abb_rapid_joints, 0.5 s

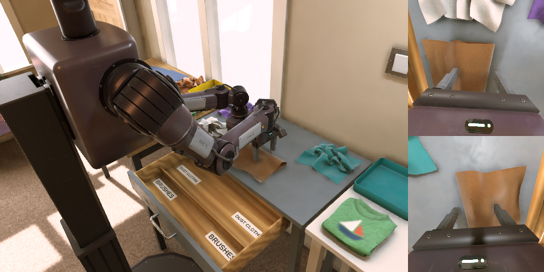R joints 30 -6 -15 55 -21 -84 -54, 574 -69 837, 0 0 -100, -100 0 0, 85. L joints 29 -7 -15 56 -15 -85 -59, 570 66 837, 0 0 -100, 100 -1 0, 85. Torso joints 847. Base. Camera -116 -683 1613, 45 67 -59, 78 -61 -10
T_ROB_R: MoveAbsJ [30.0,-6.1,-14.5,54.7,-20.6,-84.2,-53.6], vmax, fine, tool0;
T_ROB_R: g_MoveTo 84.8;
T_ROB_L: MoveAbsJ [28.9,-6.9,-15.1,55.9,-15.0,-85.2,-58.9], vmax, fine, tool0;
T_ROB_L: g_MoveTo 84.9;
Set_torso [847.0];
Set_base [0.0,0.0,0.0];

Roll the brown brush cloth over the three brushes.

T_ROB_R: MoveAbsJ [30.5,-5.9,-15.4,51.9,-20.0,-81.8,-53.7], vmax, fine, tool0;
T_ROB_L: MoveAbsJ [29.4,-6.8,-15.7,53.2,-14.6,-82.9,-58.8], vmax, fine, tool0;
Set_base [-0.2,0.0,0.0];
